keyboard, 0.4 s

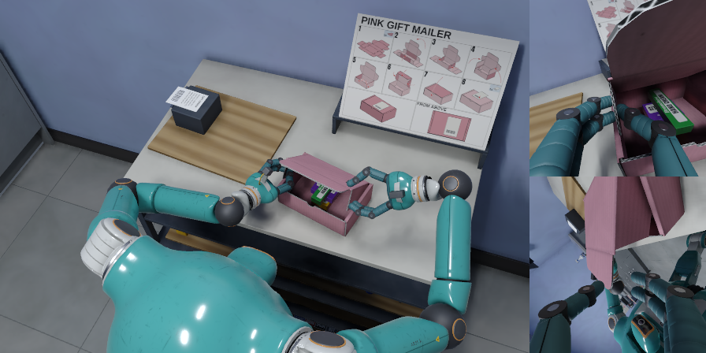R 132 1079 740, -88 41 24, 14 70 -70, 37, tips 0 -27 145, 12 26 147, -12 26 147. L -30 1161 886, 61 29 73, 70 23 -68, 0, tips 0 5 144, 12 -12 147, -12 -8 144. Base. Camera 2129, -6 80 60, 100 8 0

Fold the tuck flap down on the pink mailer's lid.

R> a27 f2 w11 k1 e1 x15 thumb 0 5 0 index 0 -7 0 middle 0 -6 0
